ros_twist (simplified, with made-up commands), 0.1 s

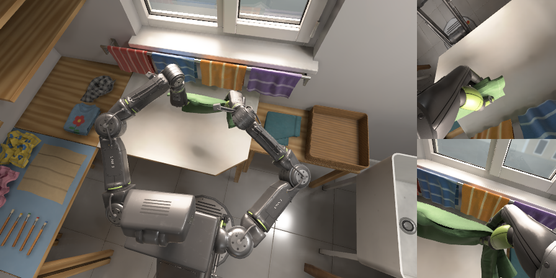R 580 -56 1083, 19 43 -88, 98 0 21, 0, tips 13 36 126, 19 50 125, 5 52 126, -12 46 120, -28 53 109. L 590 166 1073, 68 10 -73, 73 -1 68, 0, tips 16 -37 125, 21 -54 126, 5 -50 127, -12 -47 122, -28 -49 109. Base. Camera 80 -161 1887, 36 16 -92, 24 -97 -7

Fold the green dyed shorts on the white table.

right_twist: {linear: {x: 0.000, y: 0.000, z: 0.000}, angular: {x: 0.00, y: 0.00, z: 0.00}}
right_gripper: {position: 0.000}
right_thumb: {thumb_x: 0.000, thumb_y: 0.000, thumb_z: 0.000}
right_index: {index_x: 0.000, index_y: 0.000, index_z: 0.000}
right_middle: {middle_x: 0.000, middle_y: 0.000, middle_z: 0.000}
right_ring: {ring_x: 0.000, ring_y: 0.000, ring_z: 0.000}
right_little: {little_x: 0.000, little_y: 0.000, little_z: 0.000}
left_twist: {linear: {x: 0.000, y: 0.000, z: 0.000}, angular: {x: 0.00, y: 0.00, z: 0.00}}
left_gripper: {position: 0.000}
left_thumb: {thumb_x: 0.000, thumb_y: 0.000, thumb_z: 0.000}
left_index: {index_x: 0.000, index_y: 0.000, index_z: 0.000}
left_middle: {middle_x: 0.000, middle_y: 0.000, middle_z: 0.000}
left_ring: {ring_x: 0.000, ring_y: 0.000, ring_z: 0.000}
left_little: {little_x: 0.000, little_y: 0.000, little_z: 0.000}
cmd_vel: {linear: {x: 0.000, y: 0.000}, angular: {z: 0.00}}
